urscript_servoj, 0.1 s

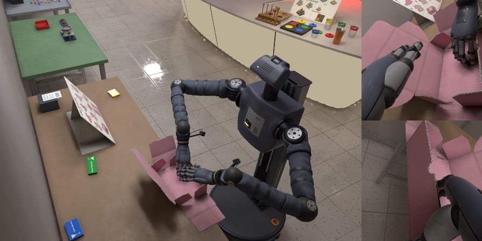R joints 80 46 -94 114 75 -46 7, 470 -67 816, 1 -1 -100, 43 90 0, 96, tips 15 -10 123, 21 106 124, 4 108 125, -13 109 121, -28 106 101. L joints 64 56 -53 110 91 -58 -13, 527 145 953, 13 -21 -97, -49 84 -24, 29, tips 56 -104 74, 26 -143 97, 4 -153 102, -18 -145 97, -40 -120 89. Torso joints 597. Base. Camera 1040 853 2045, -38 -67 -64, -88 48 3
servoj([1.3990, 0.7964, -1.6406, 1.9916, 1.3003, -0.8083, 0.1172]) # right
rq_move(0) # right
set_thumb([0.015, -0.010, 0.123]) # right
set_index([0.021, 0.106, 0.124]) # right
set_middle([0.004, 0.108, 0.125]) # right
set_ring([-0.013, 0.109, 0.121]) # right
set_little([-0.028, 0.106, 0.101]) # right
servoj([1.1208, 0.9698, -0.9330, 1.9202, 1.5964, -1.0192, -0.2254]) # left
rq_move(177) # left
set_thumb([0.056, -0.104, 0.074]) # left
set_index([0.026, -0.143, 0.097]) # left
set_middle([0.004, -0.153, 0.102]) # left
set_ring([-0.018, -0.145, 0.097]) # left
set_little([-0.040, -0.120, 0.089]) # left
set_torso([0.597])
set_base([0.000, 0.000, 0.0000])

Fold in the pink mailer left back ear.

servoj([1.4011, 0.7836, -1.6473, 1.9766, 1.3171, -0.8255, 0.1068]) # right
set_thumb([0.015, -0.009, 0.123]) # right
set_index([0.021, 0.108, 0.123]) # right
set_middle([0.005, 0.106, 0.125]) # right
set_ring([-0.013, 0.108, 0.121]) # right
servoj([1.0726, 0.9608, -0.9178, 1.8705, 1.6754, -0.9995, -0.3749]) # left
rq_move(178) # left
set_thumb([0.056, -0.105, 0.074]) # left
set_ring([-0.017, -0.144, 0.097]) # left
set_little([-0.040, -0.123, 0.086]) # left
